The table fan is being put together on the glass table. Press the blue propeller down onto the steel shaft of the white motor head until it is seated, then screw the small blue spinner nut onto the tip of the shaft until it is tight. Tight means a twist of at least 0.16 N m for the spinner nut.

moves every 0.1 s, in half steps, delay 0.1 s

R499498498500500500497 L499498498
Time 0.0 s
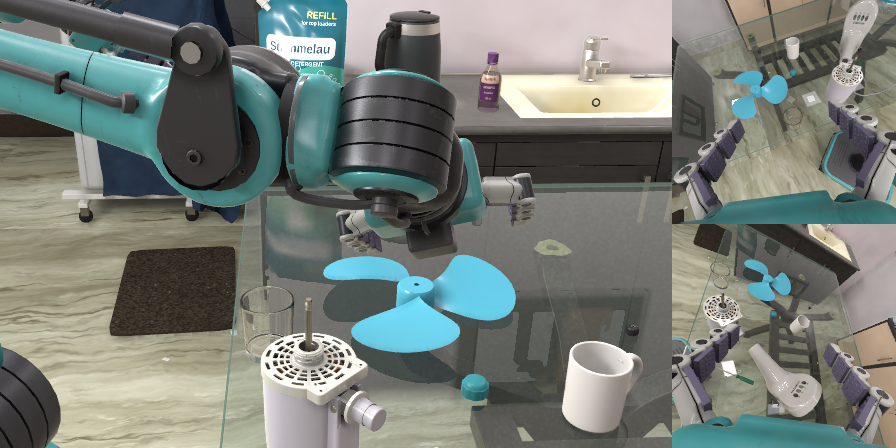C525 R522577405525559577595472490116e403524380 L436586537577563485486494401116e363522446

R502506511496494493500
R509518528488484482492
R516532550478470467500
R521546568470456450495 L499496498
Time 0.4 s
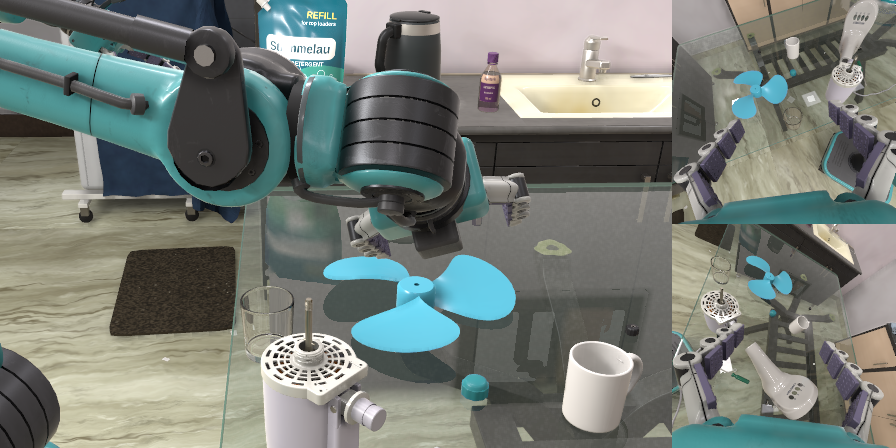C525 R523579408525561575594466496108e404524380 L436586537577563485486494401116e363522446

R524554580463442440500
R528560587459432434495
R529562588456426433500
R529562591456422433495
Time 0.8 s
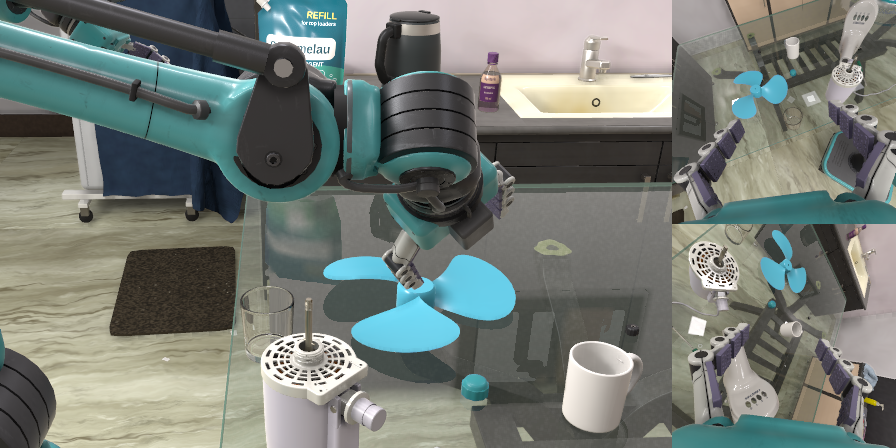C525 R528589422522569569571440537097e409523376 L436586537576563485486494401116e363522446

R529562591456418433500
R529562591457416438495
R529562591458414439500
R530562593458412444495
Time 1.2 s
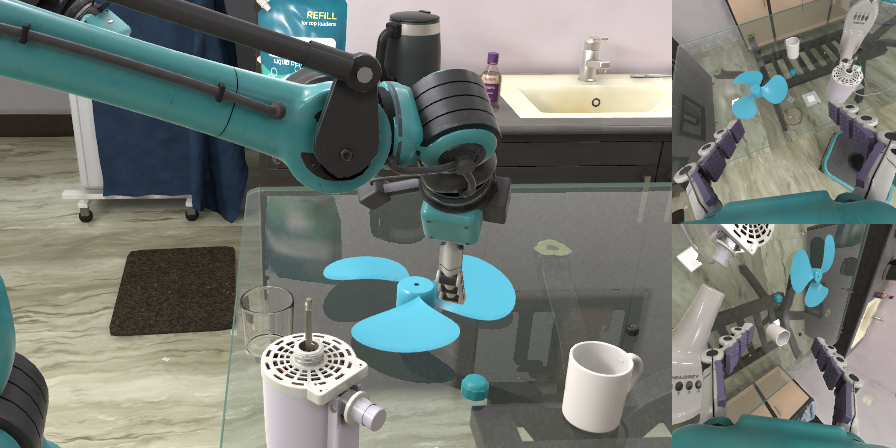C525 R533601438519578559518438576086e421522375 L436586537576563485486494401116e363522446

R530562593459408445500
R529562591462406449495
R529562591462404453500
R529562591464404456494
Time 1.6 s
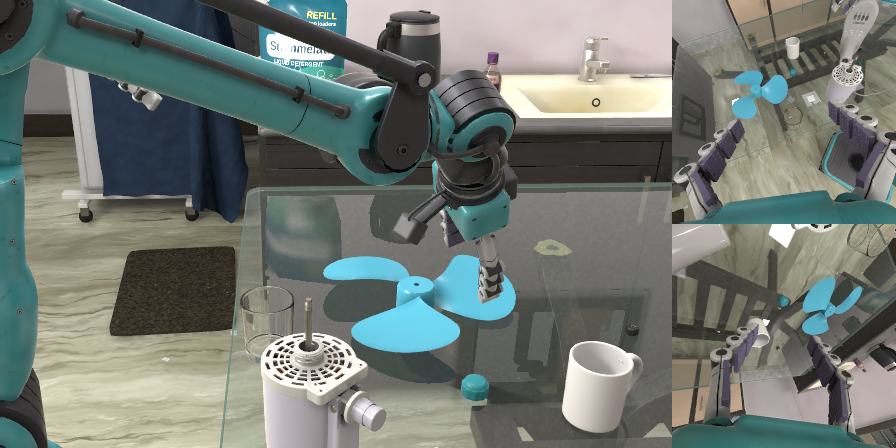C525 R539612455515586548456462582075e436523381 L436586537576563485486494401116e363522446

R529562591465402461500
R529562591466400463497
R526566588468398466500
R526570583468396469500
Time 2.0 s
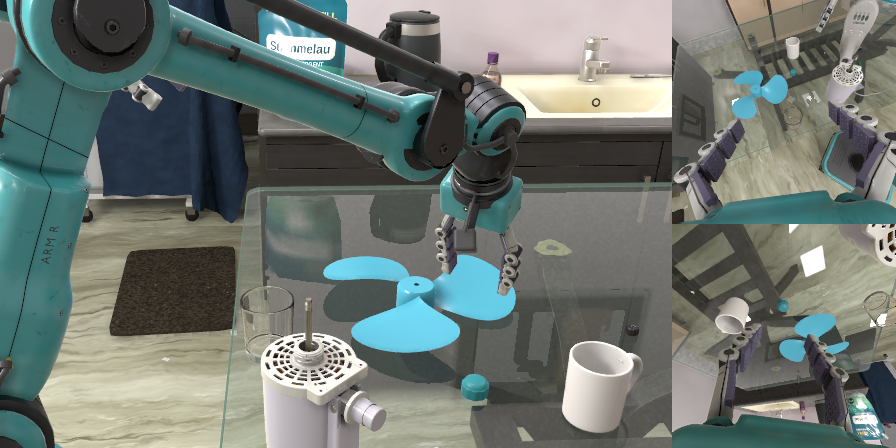C525 R545625473511593535408496539065e455531396 L436586537576563485486494401116e363522446

R522578574470396472500
R521584565470394476500
R517592556472394480500
R516598550472392483500
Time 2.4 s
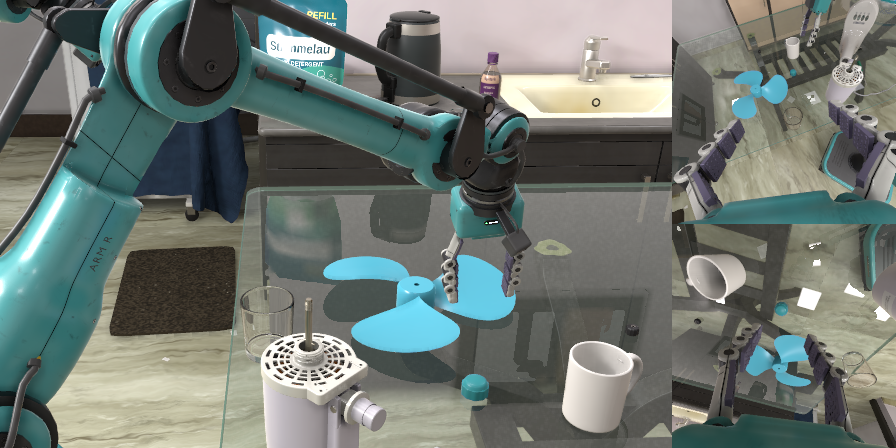C525 R549638484507597524402511484065e464539407 L436586537576563485486494401116e363522445

R513604546474392486500
R515604545475390490500
R514602543477394494500
R513600542479402497500
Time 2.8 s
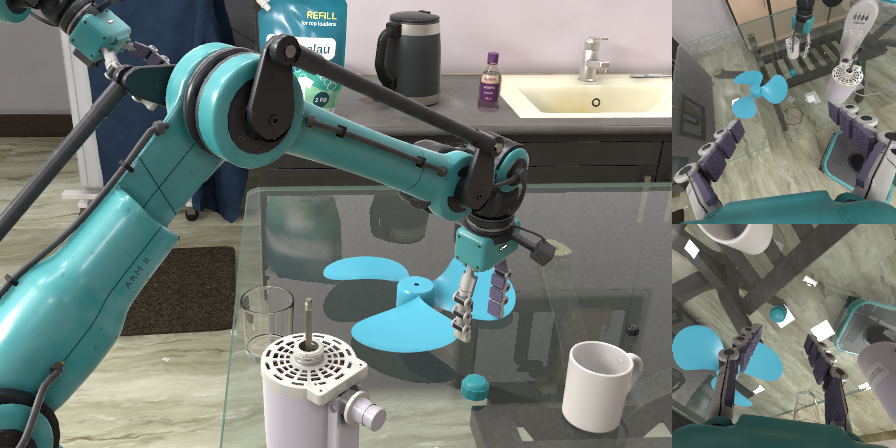C525 R552657492503599511433510426065e474553419 L436586537577563485486494401116e363522445

R511590538483418499500
R509576532487434502500
R506552520491456501500
R504526509
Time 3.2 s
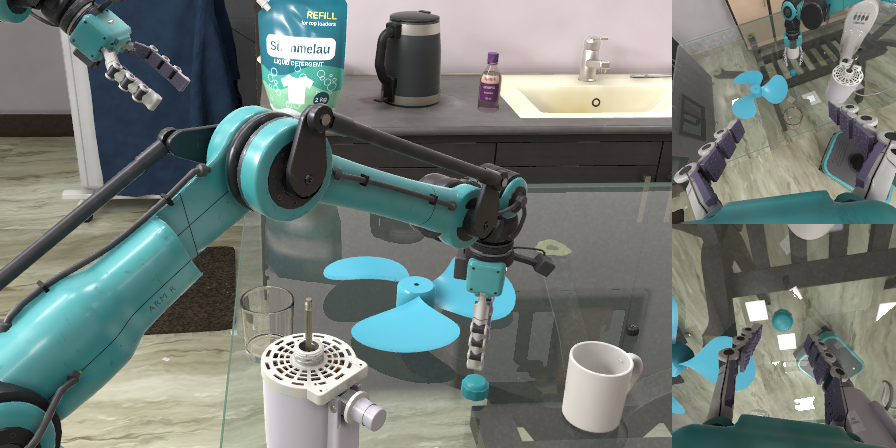C525 R554672499500600501475501403065e481571429 L436586537576563485486494401116e363522445

hold
hold
hold
hold
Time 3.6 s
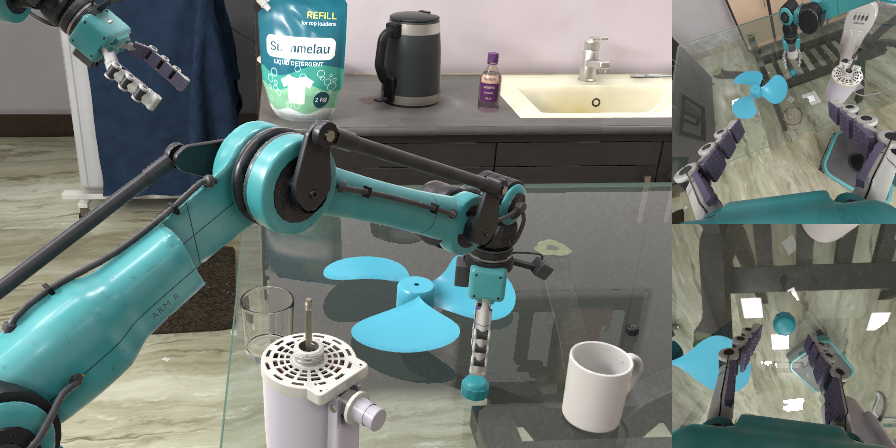C525 R555675500500600500481500402065e482576431 L436586537577563485486494401116e363522445

L499498498
hold
R498494497
R498492497
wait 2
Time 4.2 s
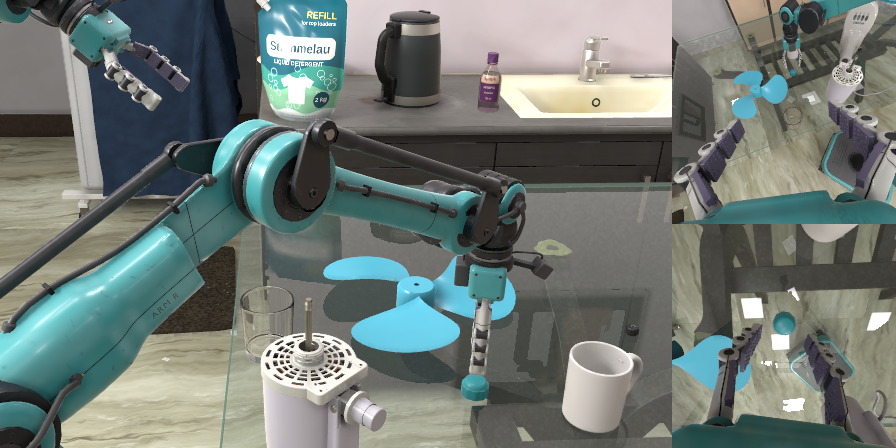C525 R554674500500600500481500402065e482575431 L436586537577563485486494401116e363522445

hold
R499514498
R499530498
R499546498
R501552497
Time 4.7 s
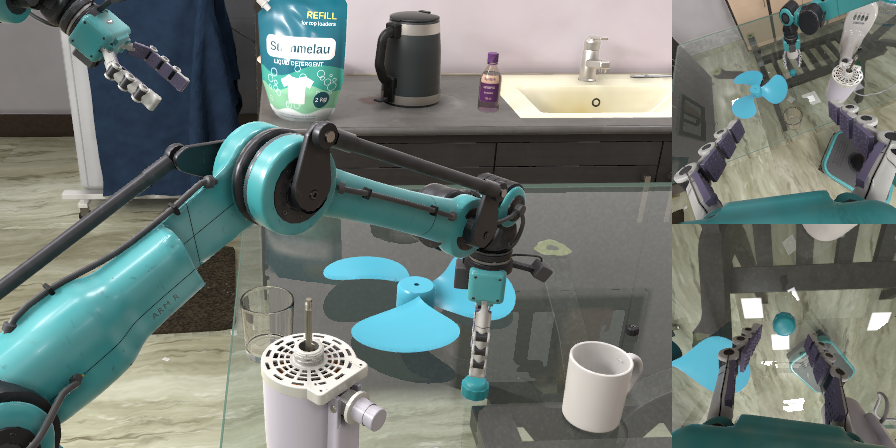C525 R554676500500600500481500402065e482576432 L436586537577563485486494401116e363522445

R501550497
R499542496
R498530497
R499520498
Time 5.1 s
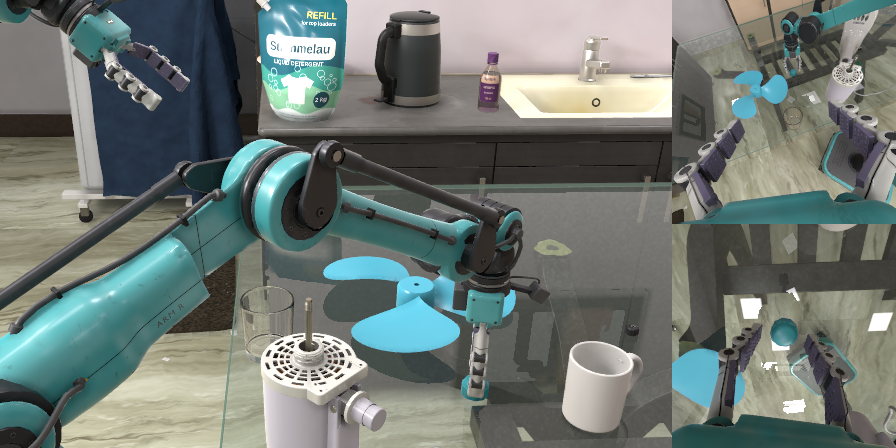C525 R555685500500600500481500402065e484582433 L436586537577563485486494401116e363522445

R499512498
hold
hold
R499496498500500500460
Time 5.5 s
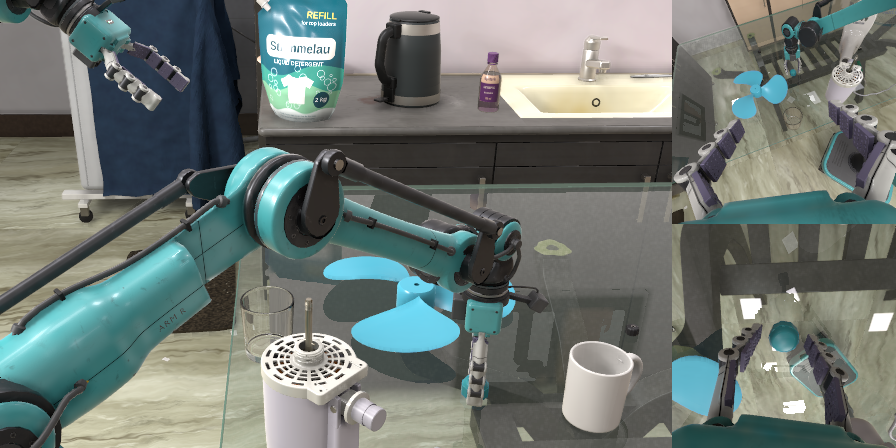C525 R555689500500600500481500402065e484584433 L436586537577563485486494401116e363522445

R499496498500500500460
R499496498500500500460
hold
R499496498500500500460
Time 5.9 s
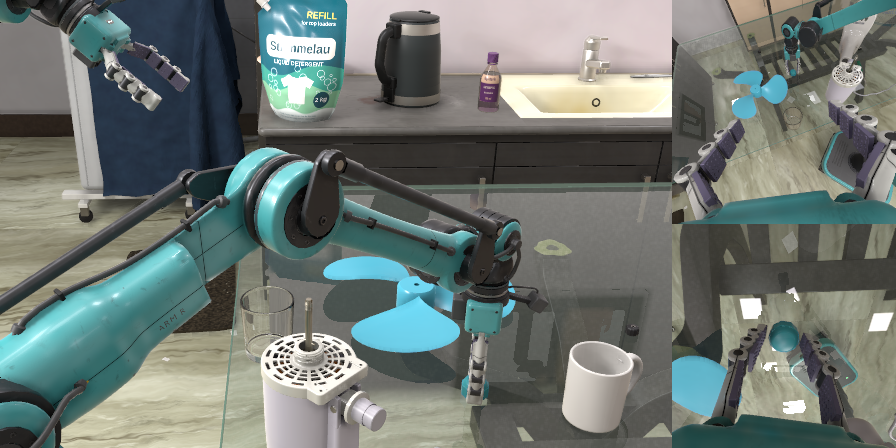C525 R555689500500600500481500402042e484584433 L436586537577563485486494401116e363522445

R499496498500500500490
R499496498500500500490
R499496498502500499490
hold
hold
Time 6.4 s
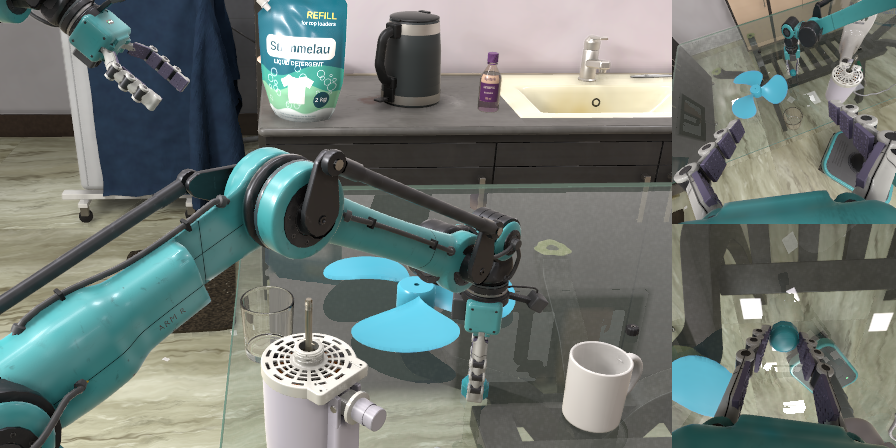C525 R554689500500600500481500402041e484584433 L436586537577563485486494401116e363522445

hold
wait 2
R499480496 L513506501516510499500
R499462496500504500500 L529518505534522497496
R499436491500510500500 L550530510556536494500
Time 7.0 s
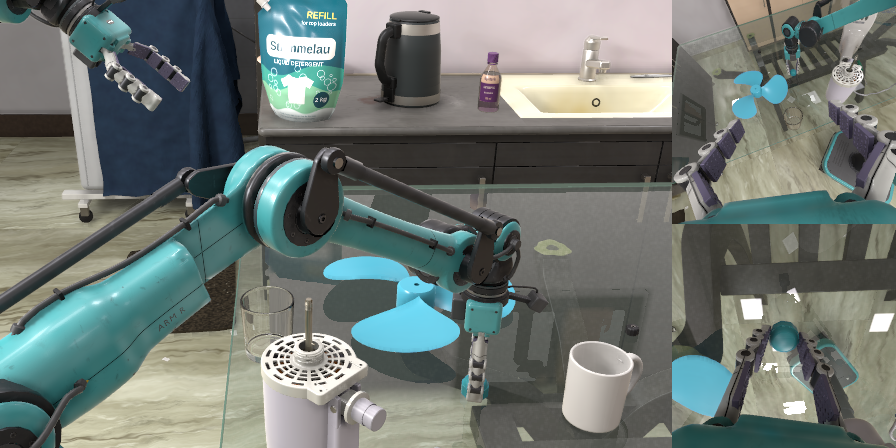C525 R554688500500600500481500402041e484583433 L437586538576563485484496401116e363522446

R498416487500518500500 L561538513572548493494
R499394479500528500500 L570542516588558495500
R500380474500534500500 L573546517596564497497
R499372469500540500500 L573546517600568499500
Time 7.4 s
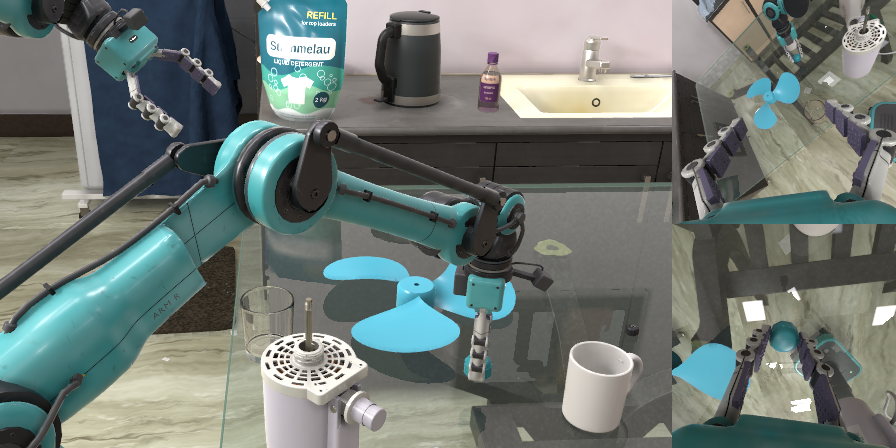C525 R554675498500600500472500404041e482574430 L447593540576565490460534415110e365522449

R501370468500544500500 L574546518601570501500
R501368468500546500500 L574546518600572504500
R501368468500546500500 L576548517601572505495
R500368467500544500500 L576548517599572509500
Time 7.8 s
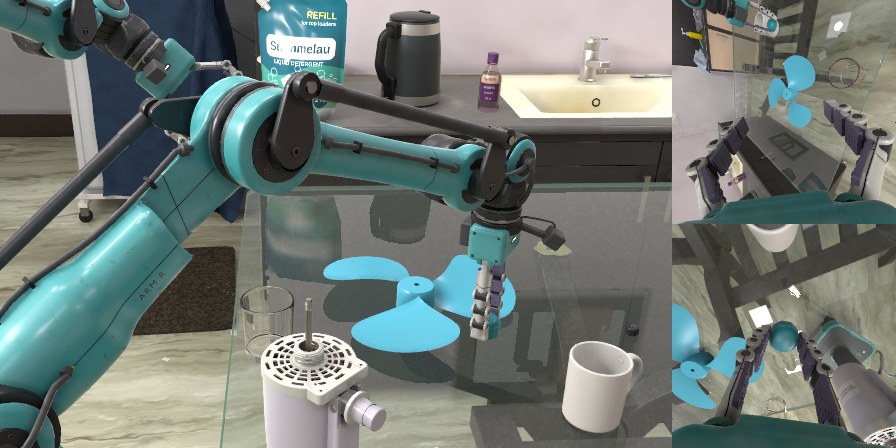C525 R555653493500600500449500414041e477561424 L460602543574567499435570470107e368523454

R500370467500544500500 L576548517599572512500
R499372462500544500500 L574546518598574515500
R500378457500546500500 L575546520596574516495
R500392442500546500500 L574548518596576519500
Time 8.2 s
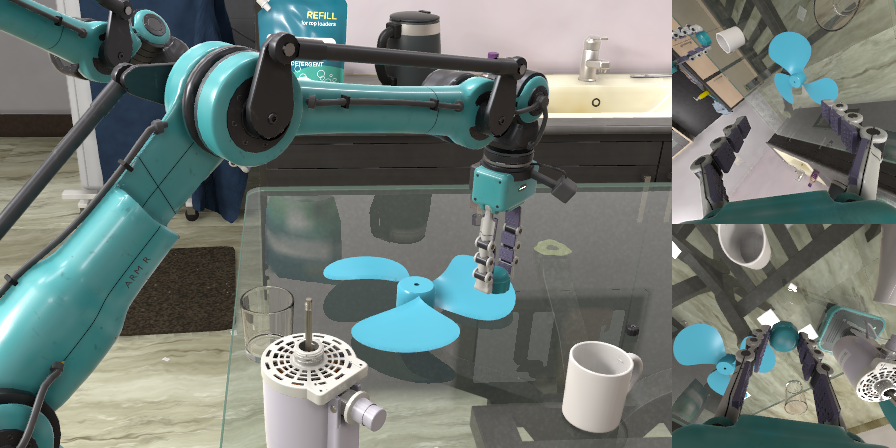C525 R555631488500600500428500430041e473552419 L473611546571570507434563542102e375525460

R501408425500546500500 L574548518595576521500
R501428403500546500500 L576548517595576524500
R502444386500544500500 L576546517594576527495
R501454377498544501500 L576546517592576528500
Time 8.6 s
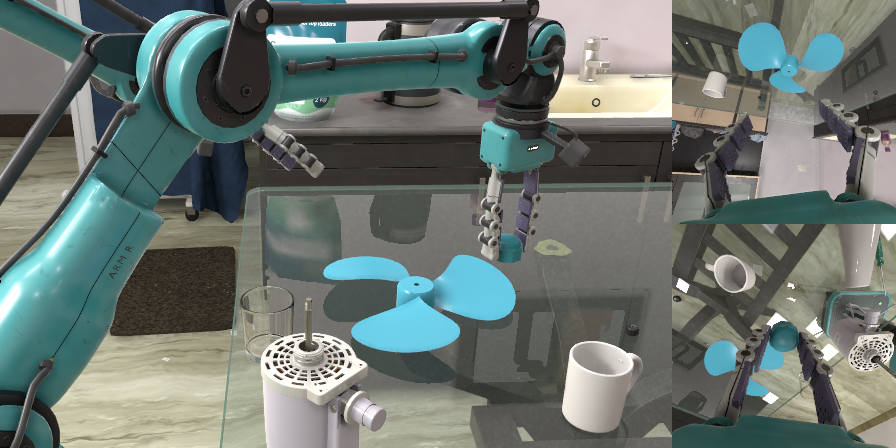C525 R555615476501600500412501453041e469544411 L486620550569571516462517591097e383529467

R501460373498544501500 L574546518592576531500
R502462375498544501500 L573548519590576535500
R500464380500542500500 L571550518589576537496
R500468395500536500500 L569552517587578538500
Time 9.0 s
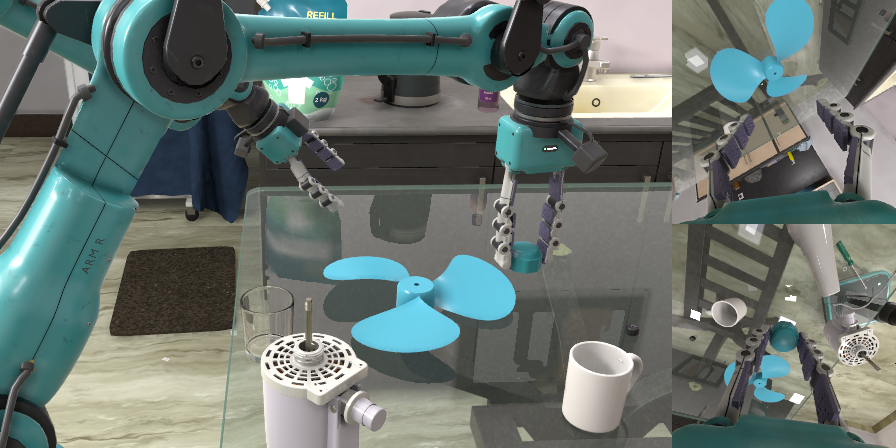C525 R555608455500600500403500478041e463535400 L500628553565572524508462592092e393534472

R499474415498530501500 L566556517587578541500
R498482446498520501500 L561562517584578545500
R498490475 L559566517583576546500
L556568516582576549500
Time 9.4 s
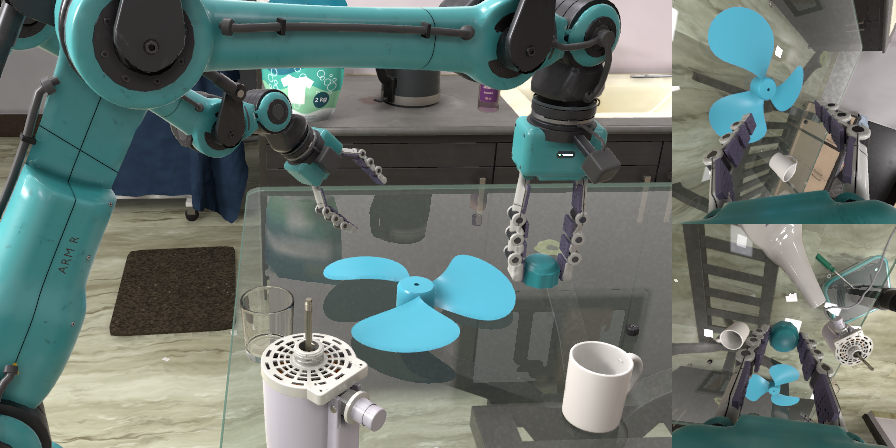C525 R555603439500600501400500497041e459531393 L512639556561572532556431547088e404542477

L554570513581576550500
L551570512578578554500
L551570512577576555500
R497496499 L551568512571572554500
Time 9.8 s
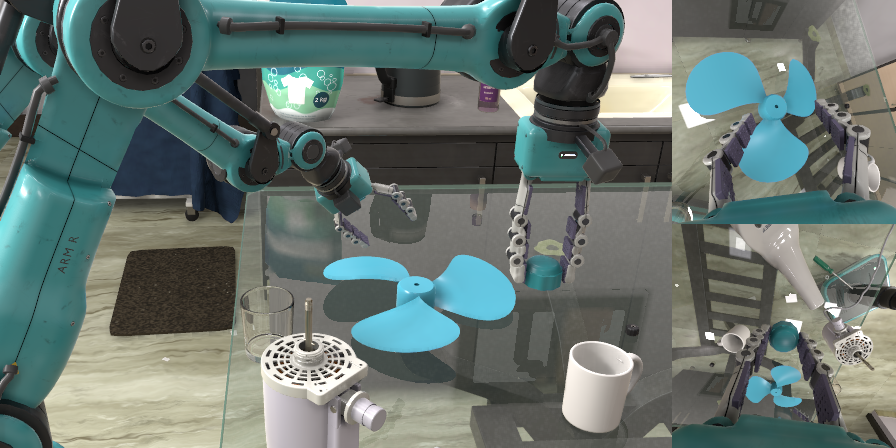C525 R556603438500600500400500498041e458531392 L522651559557572540582445482088e415552480

L549564513564564551500
L544556512550552544500
L534546509538540532500
L519526507522524519500
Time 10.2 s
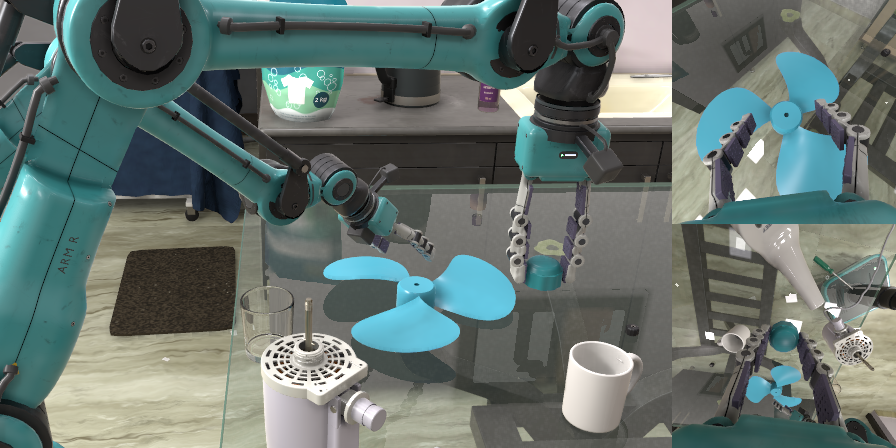C525 R556603438500600500400500498041e458531392 L531663561552571547575487435088e424564482

L507510503
hold
hold
hold
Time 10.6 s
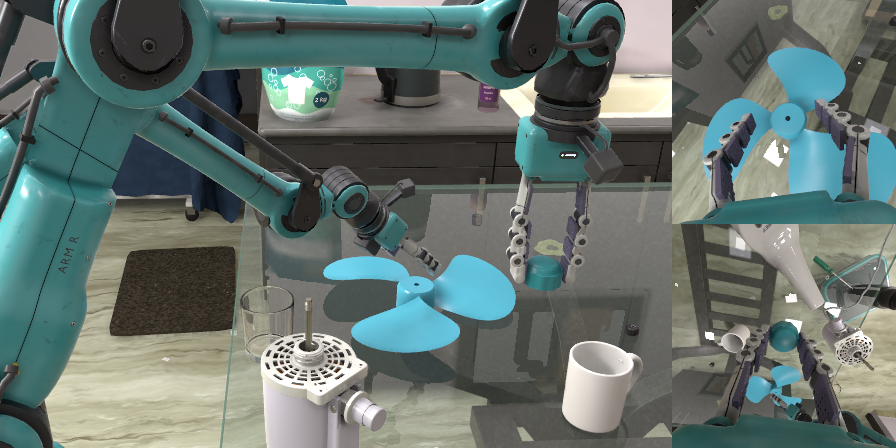C525 R556603438500600500400500498041e458531392 L534667562552571549568500427088e427568483

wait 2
L497496499
R494496502 L494494499
L494492499
hold
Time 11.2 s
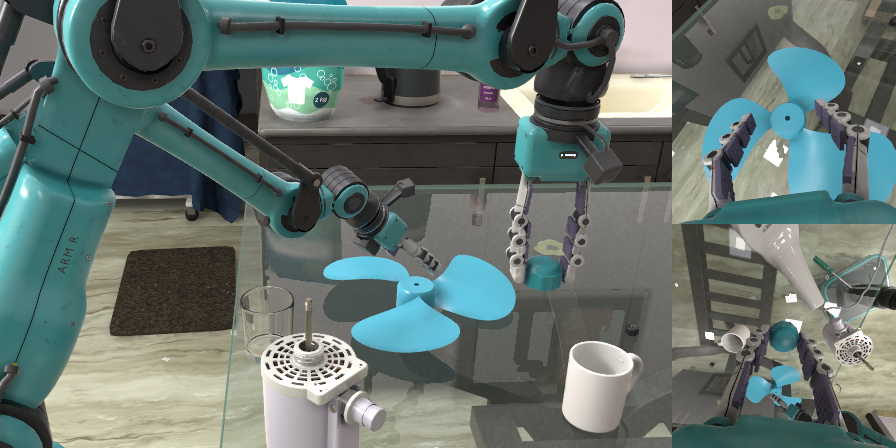C525 R556603438500600500400500498041e458531392 L534667562552571548569500427088e427568483

hold
hold
L502512503
L505528508
L510544512
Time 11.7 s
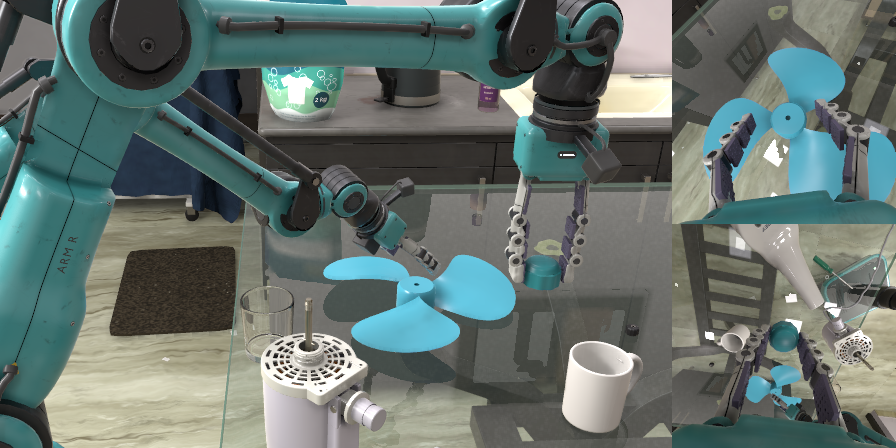C525 R555603438500600500400500498041e458531392 L534667562552571548569500427088e427568483

L510550512
L507546510
L503538505
L499528503
